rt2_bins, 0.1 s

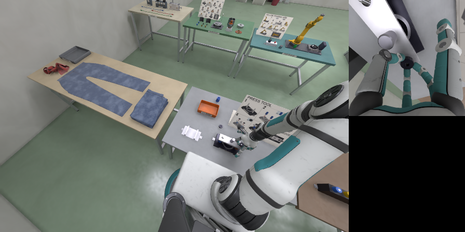R 441 -120 964, 0 0 -100, 8 -100 0, 26, tips 0 -21 145, 94 -30 144, 12 18 146, -12 17 146, -99 -32 141. Base. Camera 4 214 1791, 46 22 -86, 42 -91 0

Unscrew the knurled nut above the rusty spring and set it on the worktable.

0 128 128 128 129 128 168 237 128 128 128 128 128 128 128 128 128 128 128 128 128 128 128 128 128 128
